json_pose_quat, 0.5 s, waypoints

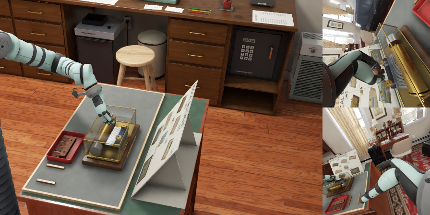R 411 -136 1079, -5 91 -41, 99 0 -10, 81, tips 13 -10 103, 18 89 104, 3 90 105. L 468 415 941, 32 42 -85, -78 63 2, 16, tips 14 -22 104, 18 -50 105, 3 -51 106. Base. Camera 1328 -485 1894, -46 67 -58, 81 59 4
{"right": {"position": [0.411, -0.136, 1.079], "rotation": [0.413, -0.612, -0.576, -0.351], "gripper": 0.081, "thumb": [0.013, -0.010, 0.103], "index": [0.018, 0.089, 0.104], "middle": [0.003, 0.090, 0.105]}, "left": {"position": [0.468, 0.415, 0.941], "rotation": [0.243, -0.410, 0.870, 0.128], "gripper": 0.016, "thumb": [0.014, -0.022, 0.104], "index": [0.018, -0.050, 0.105], "middle": [0.003, -0.051, 0.106]}, "base": [0.000, 0.000, 0.000]}

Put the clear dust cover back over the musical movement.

{"left": {"position": [0.469, 0.413, 0.941], "rotation": [0.245, -0.398, 0.872, 0.148], "gripper": 0.001, "thumb": [0.015, -0.034, 0.101], "index": [0.017, -0.042, 0.102], "middle": [0.004, -0.048, 0.104]}}
